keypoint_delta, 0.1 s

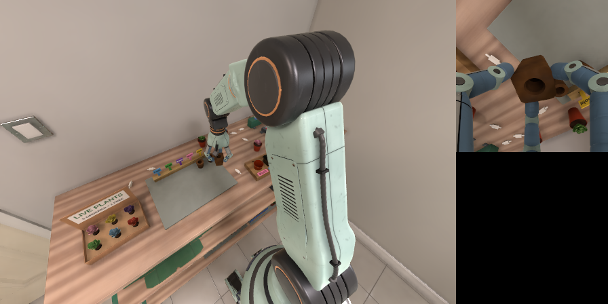R -40 522 472, -1 100 0, -83 -1 56, 47, tips 0 -32 147, 27 16 146, -28 16 146. Base. Head -33 46. Camera 1534, 0 72 69, 100 0 0

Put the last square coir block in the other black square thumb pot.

R549500514492500511513500489t500504499i495498499m506497498 B500500500
